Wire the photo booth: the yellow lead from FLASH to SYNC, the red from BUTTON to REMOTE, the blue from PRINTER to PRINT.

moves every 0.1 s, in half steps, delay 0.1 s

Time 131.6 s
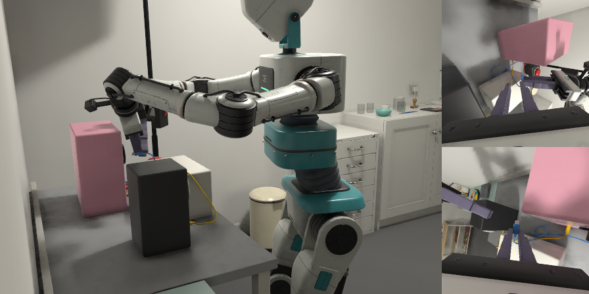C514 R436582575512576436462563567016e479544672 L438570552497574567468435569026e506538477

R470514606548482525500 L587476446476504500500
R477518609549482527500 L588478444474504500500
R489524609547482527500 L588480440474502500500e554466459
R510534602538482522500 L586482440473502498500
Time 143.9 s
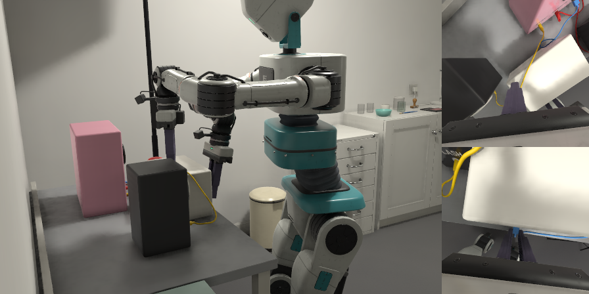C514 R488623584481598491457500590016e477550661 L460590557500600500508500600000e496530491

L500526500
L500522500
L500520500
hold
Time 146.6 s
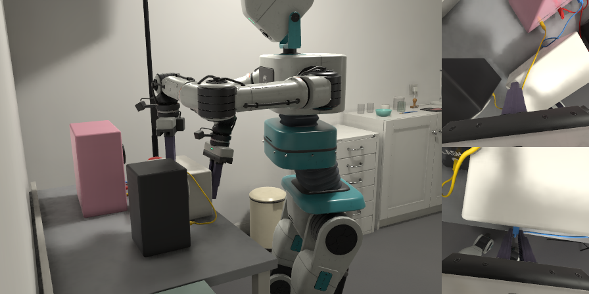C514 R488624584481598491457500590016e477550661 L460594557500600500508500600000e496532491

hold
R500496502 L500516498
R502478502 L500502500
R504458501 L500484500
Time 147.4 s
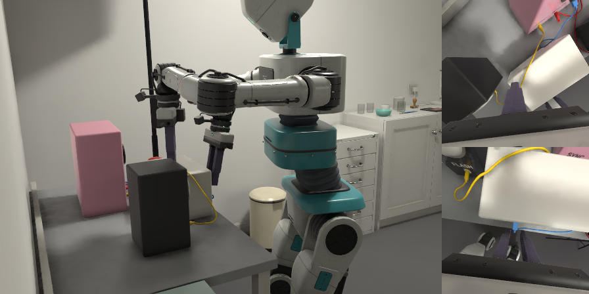C514 R489610585481598490457501590027e476543662 L461585556500600500508500600000e496528490

R499394508502500500500 L531418475e521442479
R499394508 L536420470e530434471
R497398509 L538426470e532442473
R497406509 L532438475e531448477
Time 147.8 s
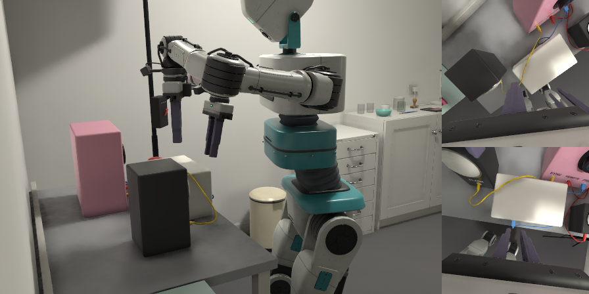C514 R489586587481598491457500590027e475529663 L468567551499600500508500600000e501516485

R497426507e509440507 L524454482e524460484
R497450505e512442510 L516470487e519470491
R498472502e509464507 L509484493e515476494
R500486500 L503492495e510484496
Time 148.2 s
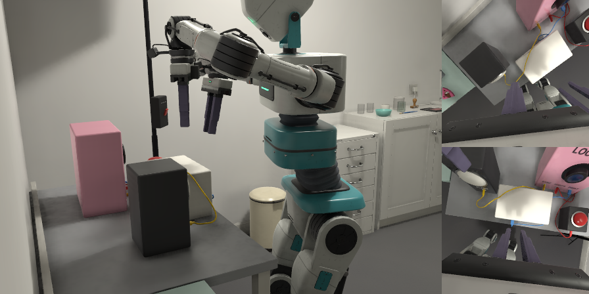C514 R488569588481598491457500590027e477516664 L473556546499600500508500600000e507507481

L502498498e504492499
hold
R500500500
hold
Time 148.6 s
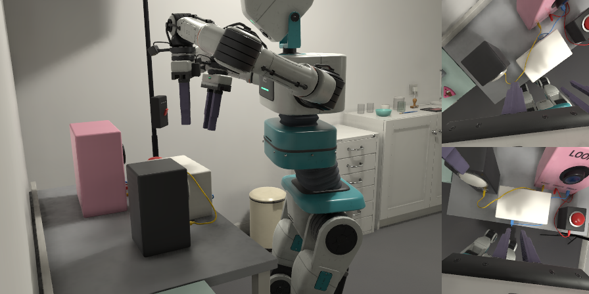C514 R488567588481598491457500590027e478514665 L474555546500600500508500600000e508504481

L500500500
hold
hold
hold
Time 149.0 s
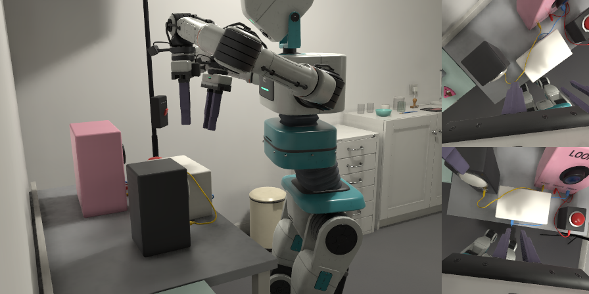C514 R488567588481598491457500590027e478514665 L474555546500600500508500600000e508504481

hold
hold
hold
hold
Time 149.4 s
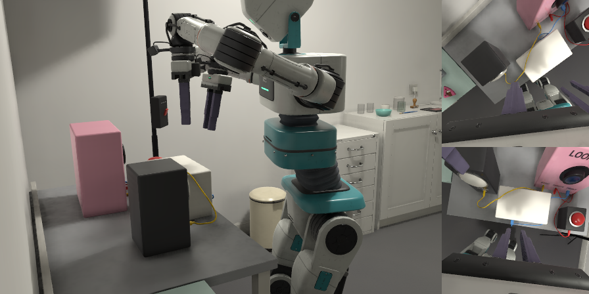C514 R488567588481598491457500590027e478514665 L474555546500600500508500600000e508504481

done
